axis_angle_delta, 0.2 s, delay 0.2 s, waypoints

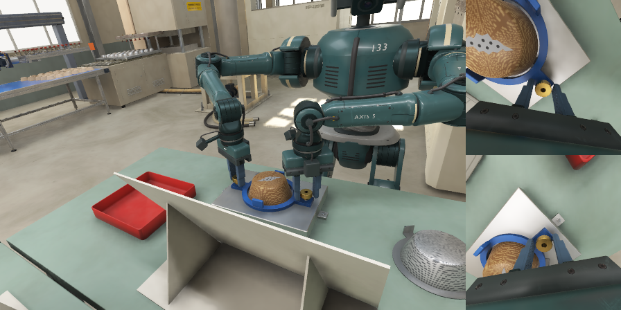R 486 -239 61, 1 1 -100, -50 -86 -1, 37. L 483 -36 61, 0 -1 -100, -56 83 -1, 37. Base. Camera 1037 129 478, -74 -50 -45, -51 85 -11

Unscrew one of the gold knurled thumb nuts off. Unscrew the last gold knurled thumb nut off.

right position: 0.0 0.0 0.1; rotation: -0.01 0.02 -1.00 27.5
left position: 0.1 -0.1 0.1; rotation: -0.01 0.00 -1.00 27.5
base: 0.0 0.0 0.0
